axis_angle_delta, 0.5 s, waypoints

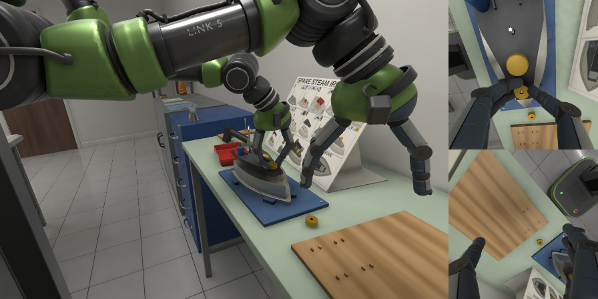R 508 -341 174, 0 0 -100, -76 65 0, 126, tips 0 -73 145, 12 71 147, -12 72 147. L 533 -68 95, 0 0 -100, 97 -25 0, 11, tips 0 15 144, 12 -9 144, -12 -17 147. Base. Camera 235 -558 344, 31 89 -35, 93 -35 -8

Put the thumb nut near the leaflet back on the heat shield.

right position: -0.1 -0.1 0.0; rotation: 1.00 -0.10 0.02 0.1; thumb: 0.0 0.0 0.0; index: 0.0 0.0 0.0; middle: 0.0 0.0 0.0
left position: 0.0 0.0 0.0; rotation: 0.11 0.15 -0.98 0.2; gripper: 0.0; thumb: 0.0 -3.3 -2.1; index: 0.0 2.0 -1.1; middle: 0.0 3.2 -1.7
base: 0.0 0.0 0.0
